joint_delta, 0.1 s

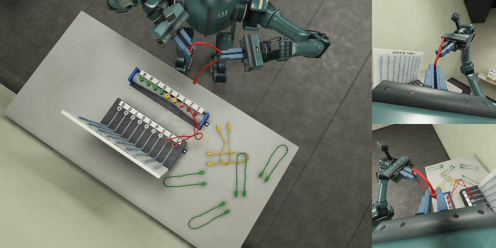R joints 139 24 -76 60 -54 87 -4, 439 -47 515, 40 67 -62, 87 -49 3, 13. L joints 113 52 -69 102 -37 29 -21, 429 63 483, 29 -95 14, -96 -29 1, 4. Torso joints 195. Base. Camera 759 -8 1187, -13 -2 -99, -14 99 0

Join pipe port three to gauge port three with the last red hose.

R512483505470506512508487 L466498523513513475472496 B500500500
